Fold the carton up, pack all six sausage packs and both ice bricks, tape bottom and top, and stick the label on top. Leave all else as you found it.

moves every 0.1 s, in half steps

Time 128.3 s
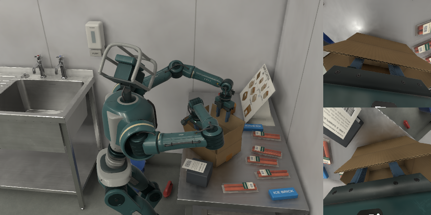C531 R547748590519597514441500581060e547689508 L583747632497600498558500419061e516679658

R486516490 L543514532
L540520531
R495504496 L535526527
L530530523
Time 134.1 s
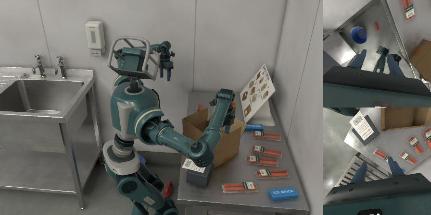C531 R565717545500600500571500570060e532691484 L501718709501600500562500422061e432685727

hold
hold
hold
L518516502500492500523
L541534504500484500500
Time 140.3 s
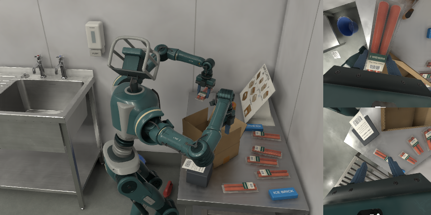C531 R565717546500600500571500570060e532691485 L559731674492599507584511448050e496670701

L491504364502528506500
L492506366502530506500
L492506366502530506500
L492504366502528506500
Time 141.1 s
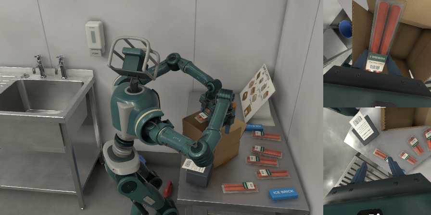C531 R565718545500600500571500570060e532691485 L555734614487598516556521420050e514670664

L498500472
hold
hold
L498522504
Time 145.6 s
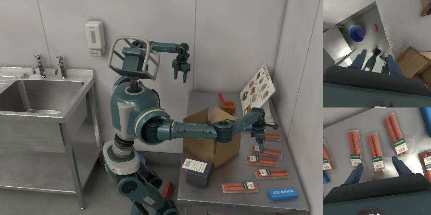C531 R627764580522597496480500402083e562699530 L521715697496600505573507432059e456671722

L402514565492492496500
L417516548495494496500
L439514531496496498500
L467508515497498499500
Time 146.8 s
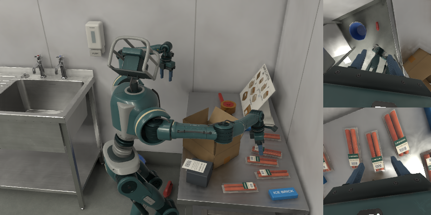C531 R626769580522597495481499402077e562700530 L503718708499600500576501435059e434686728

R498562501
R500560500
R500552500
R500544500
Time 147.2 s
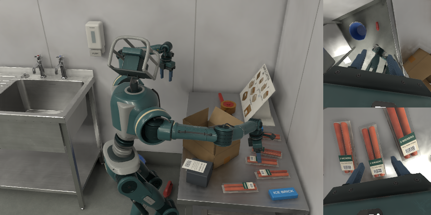C531 R626780580522597496482500402077e563706532 L503718708499600500576501435059e434686728

R500540500
R500536500
R500522500
hold
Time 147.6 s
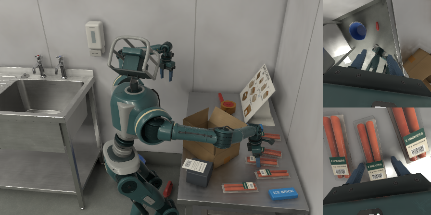C531 R626789580522597496482500402077e563709534 L503718708499600500576501435059e434686728

hold
R500500500500500500465
hold
hold
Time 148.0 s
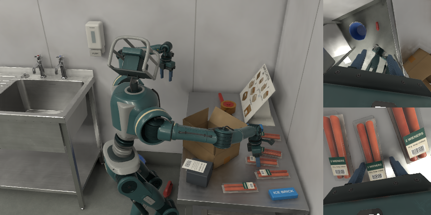C531 R626789580522597496482500402065e563710533 L503718708499600500576501435059e434686728

hold
hold
hold
hold
hold
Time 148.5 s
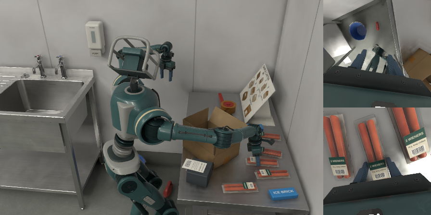C531 R626789580522597496482500402051e563710534 L503718708499600500576501435059e434686728

R500472500
R500440500
R500402500500498500500
R497378499498494501500
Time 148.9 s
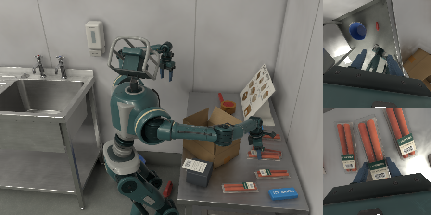C531 R626774580522597496483500401051e563704531 L503718708499600500576501435059e434686728

R497366499495484503500
R497366499491476508500
R497368499489472509500
R494368502490470507500
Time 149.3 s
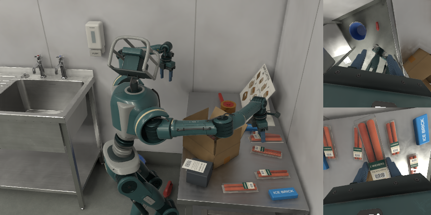C531 R626745580518598494501493400051e562692531 L503718708499600500576501435059e434686728

R477374506490468507500e490438514
R456386513490468507500
R421426522490470507500
R390468533490470507500
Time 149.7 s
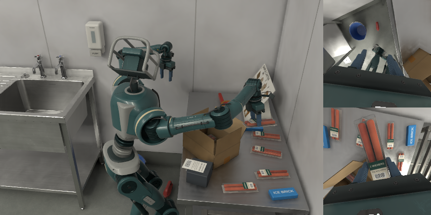C531 R613725584516598491524487404051e559680531 L503718708499600500576501435059e434686728

R376496537489470509500
R372506539489470509500
R371510538491472508500
R370510539491472508500e497486507
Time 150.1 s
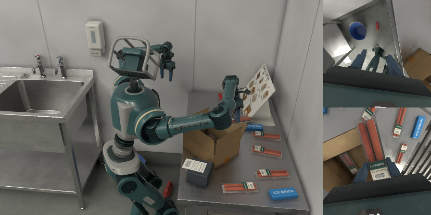C531 R586726591513598487545482413051e557678527 L503718708499600500576501435059e434686728

R371512540491476508500e499482520
R380518536494482506500
R427552520498490504500
R478586503
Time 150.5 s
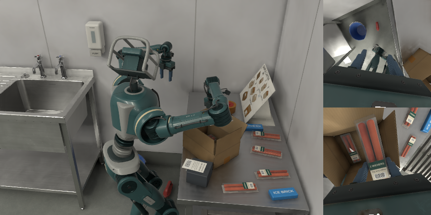C531 R566733597512598484556480420051e558676531 L502718708499600500576501435059e434686728

R504606492
R509606492
R506604491
R506604491e509542499
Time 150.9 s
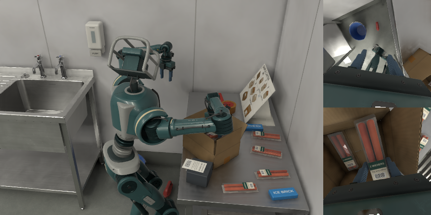C531 R568756595511598484556481419051e561687530 L503718708499600500576501435059e434686728

R508604490
R509602489
R512600485
R514594481
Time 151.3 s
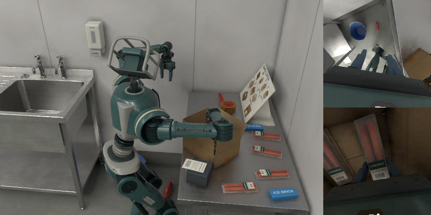C531 R570778592511598484556481419051e562697530 L503718708499600500576501435059e434686728

R510568486
R504540492500500500510
R502520496498500501508
R502508499
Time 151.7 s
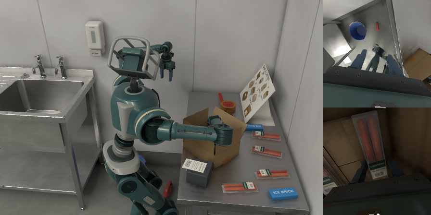C531 R571786591511598485556481419059e562703529 L503718708499600500576501435059e434686728

hold
hold
hold
hold
R496474505
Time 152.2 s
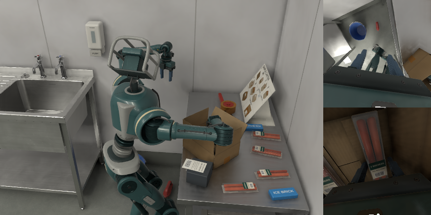C531 R571785591511598484556481419059e562703530 L503718708499600500576501435059e434686728

R494442509
R494404509e496448493
R496380508e492434491
R496368508
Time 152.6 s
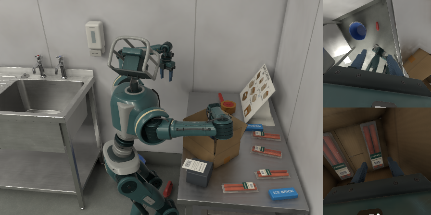C531 R570764593511598485556481419059e561693528 L503718708499600500576501435059e434686728

R496366508
R501366504498492501500
R512374499497478502524
R541398482493446504500
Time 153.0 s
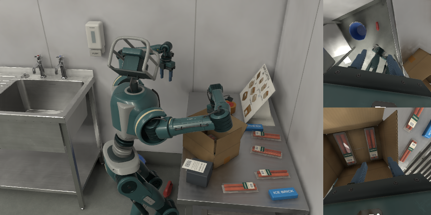C531 R572736593512598485566480427064e558681527 L502718708499600500576501435059e434686728

R572428464493418507500
R592464451491406508500e490504463
R599490446490406507500e491510465
R602502447492406506500e494516470
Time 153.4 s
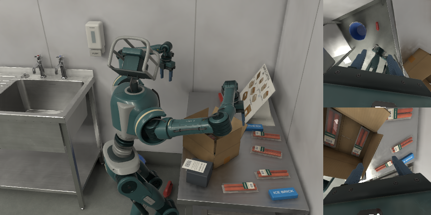C531 R591729583515598489598483486083e556681520 L503718708499600500576501435059e434686728

R602506447492404506500
R602508444488404503500
R602512444487406502500
R599526446486404500500
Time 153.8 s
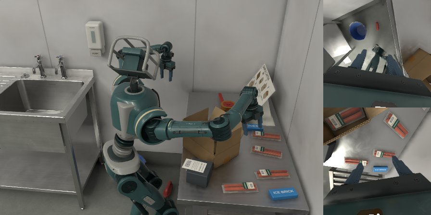C531 R613731571518598493584488553083e556685517 L503718708499600500576501435059e434686728

R597544450486402497500
R587566454486402497500
R579582460484402498500
R572594464486408497500
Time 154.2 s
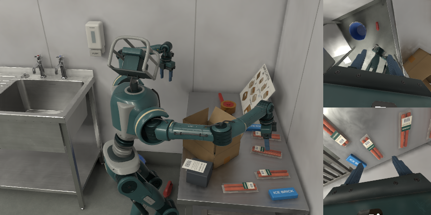C531 R630746562521598498528496596083e558692518 L503718708499600500576501435059e434686728

R567600467488420496500
R558588471492448498500
R544570480496478498500
R527542489
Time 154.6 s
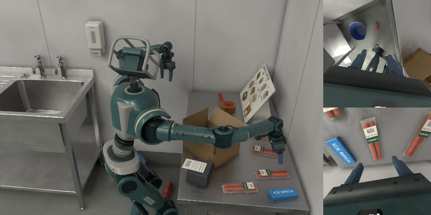C531 R641762556522597501497500600083e561701524 L503718708499600500576501435059e434686728

R511518495
hold
hold
hold
hold
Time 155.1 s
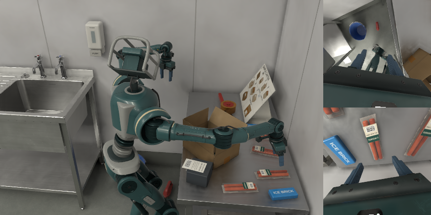C531 R642763555523597501497500600083e561703525 L503718708499600500576501435059e434686728

R500512500
R500528500
R500546500499498503500
R501558497
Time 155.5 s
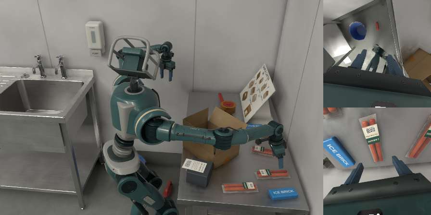C531 R642767555523597500497500600083e561705526 L503718708499600500576501435059e434686728

R502562499
R500560500
R500552500
R499544498
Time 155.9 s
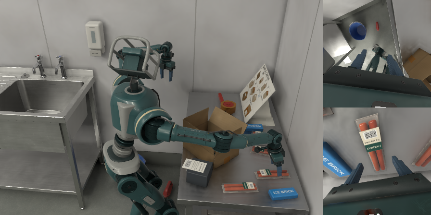C531 R642781555522598501497500600083e562711529 L503718708499600500576501435059e434686728

R500540500
R501536502
R500524500
hold
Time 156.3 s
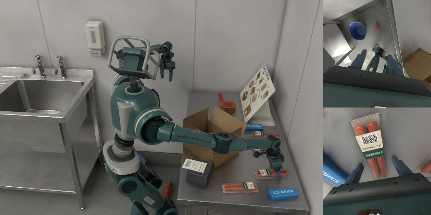C531 R642789555522598501497500600083e562715531 L503718708499600500576501435059e434686728

hold
R500500500500500500460
R500500500500500500460
R498500501500500500463
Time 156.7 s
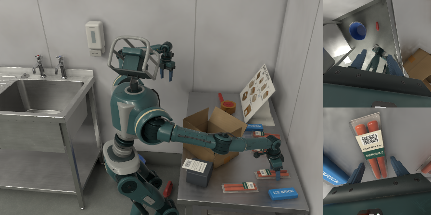C531 R642789555522598501496500600070e562715531 L503718708499600500576501435059e434686728

hold
hold
hold
hold
hold
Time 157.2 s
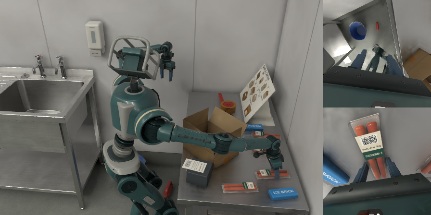C531 R642789555522598501497500600051e561715531 L503718708499600500576501435059e434686728

R500472500
R500440500
R497404502e498444472
R488384508500504500500
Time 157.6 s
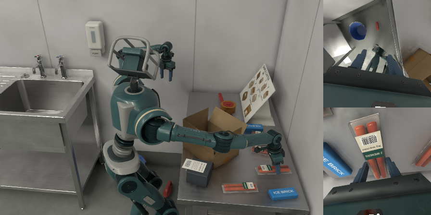C531 R642777555522598501496500600050e561709527 L503718708499600500576501435059e434686728

R479376512507530503500
R469378515511558505500
R463382520512574507500
R457384526514580507500
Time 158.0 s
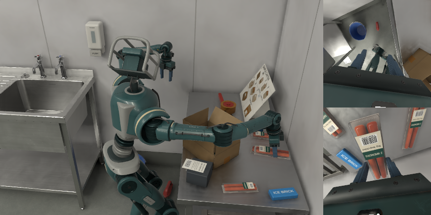C531 R636751558520598499531495595050e560696522 L503718708499600500576501435059e434686728

R452388529516582509500
R446392531516582509500
R432410543514582507500
R416434554514582507500
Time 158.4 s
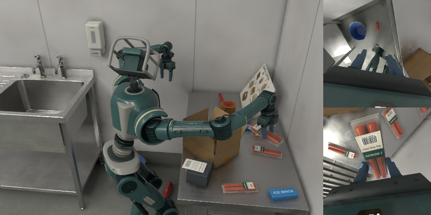C531 R624729566515599499580489559050e558686520 L503718708499600500576501435059e434686728

R404464561512582507500e488476486
R396488564510582508500e491480489
R393502566508582509500e495488496
R394508568508584509500e499490506
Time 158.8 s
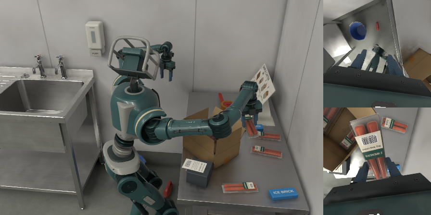C531 R606725577510599499599490510050e556682518 L503718708499600500576501435059e434686728

R392508569507584507500e501484516
R392508569506582508500
R392508569506582508500
R392508569506580508500
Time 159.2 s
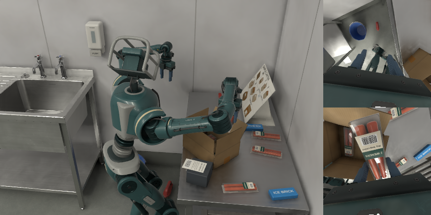C531 R580726593504600498583496444050e556679522 L503718708499600500576501435059e434686728

R392508569506566506500
R398514568505548504500
R435548543502526503500e508500531
R478586517e512526511
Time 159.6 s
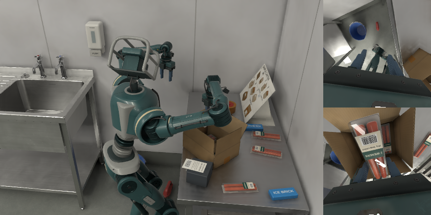C531 R561731605501600499557499418050e558676530 L502718708499600500576501435059e434686728

R501606502e516544502
R503608501e514546500
R501604502e513546506
R500604500e513550508
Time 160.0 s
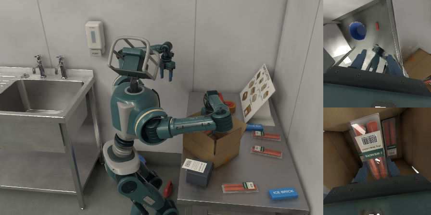C531 R560754605500600500557499418050e561686532 L503718708499600500576501435059e434686728

R502604499e511548509
R503606501e510550515
R501604502e508550516
R500598500e506548513
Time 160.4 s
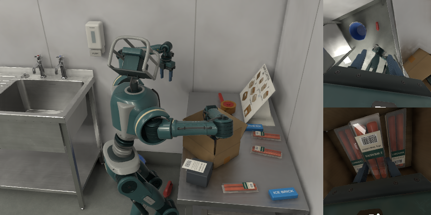C531 R560777605500600499557499418050e563697535 L503718708499600500576501435059e434686728

R502572499e503538512
R500542500500500500510e502522506
R500520500502500499508e501512504
Re500504500
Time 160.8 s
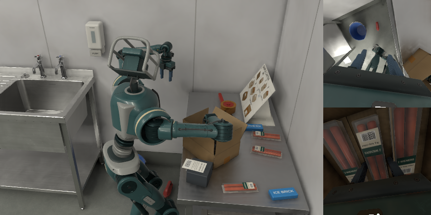C531 R560788605500600500557500418059e563703537 L503718708499600500576501435059e434686728

hold
hold
R500500500
hold
hold
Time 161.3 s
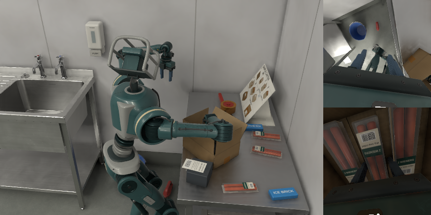C531 R561787605500600500557500418059e563703536 L503718708499600500576501435059e434685728

R500472500
R500440500
R500404500
R500378500e491436482
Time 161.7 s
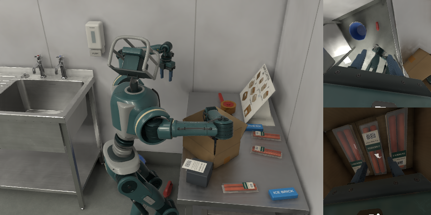C531 R561776605501600500557500418059e563697534 L503718708499600500576501435059e434685728

R499364503e487428484
R499362503
R503364498
R511370488500504500527
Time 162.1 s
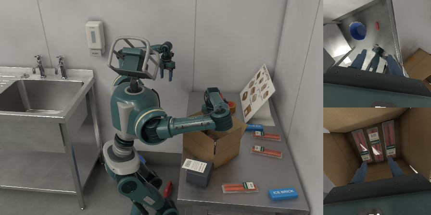C531 R562743605501600501557500418059e560683531 L503718708499600500576501435059e434686728

R536394460501510497500
R562424430501514494500
R581460408503518493500
R588488398503518493500e472512422
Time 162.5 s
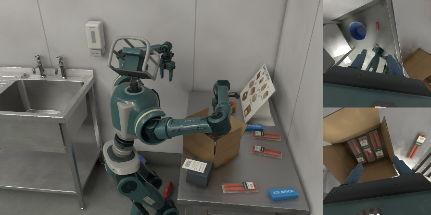C531 R575729590505600502547500412086e555679518 L503718708499600500576501435059e434686728

R591504394500518493500e471518428
R591504394502518492500e472522437
R591504394502518492500e473524446
R591508394502518492500e477524455
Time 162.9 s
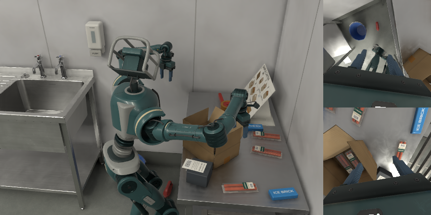C531 R594730567511599503535499406086e549683504 L503718708499600500576501435059e434686728

R587518396502518492500e481522464
R587532399502518492500e487524473
R583550404502518492500e491526479
R581566408502518492500e496528486
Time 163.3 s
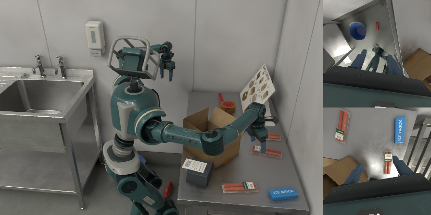C531 R612738546516599503523499403086e545689498 L503718708499600500576501435059e434686728

R577576413502518492500e500528493
R576580416502516492500
R574580417502514492500
R571578419501512494500
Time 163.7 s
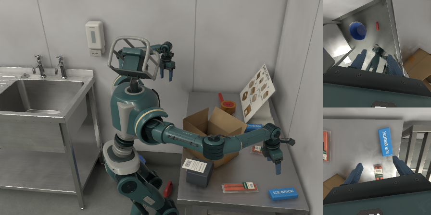C531 R628755527521598502511500401086e547695498 L503718708499600500576501435059e434686728

R558566435501506494500
R542548455
R524524479
hold
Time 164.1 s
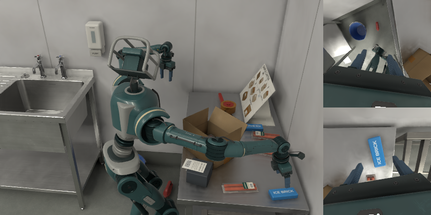C531 R635763519522597502510500400086e550700502 L503718708499600500576501435059e434686728

R501500502
hold
R500502500
R501514502
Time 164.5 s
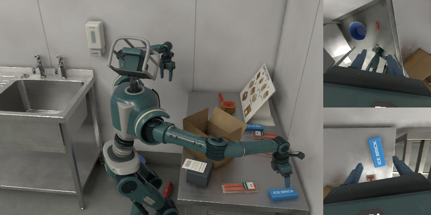C531 R635763519523597502510500400086e550700502 L503718708499600500576501435059e434686728

R500528500
R500544500
R500556500
R498564501498498501500
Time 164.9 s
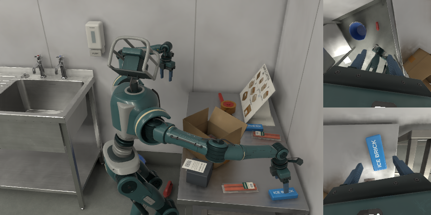C531 R635774519523597502510500400086e551703503 L503718708499600500576501435059e434686728

R498562501
R500552500500500500500
R500544500
R500540500
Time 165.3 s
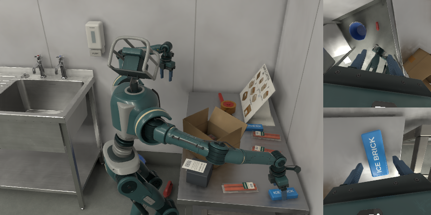C531 R635785519522597502510499401086e552708505 L503718708499600500576501435059e434686728

R500536500
R500522500
R500508500
hold
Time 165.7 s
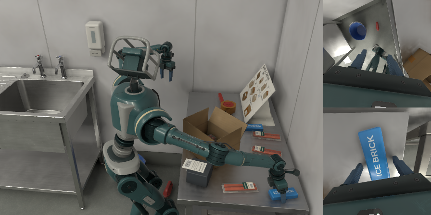C531 R635789519522597502510500401086e553710506 L503718708499600500576501435059e434686728

R500500500500500500460
R500500500500500500460
R500500500500500500465
hold
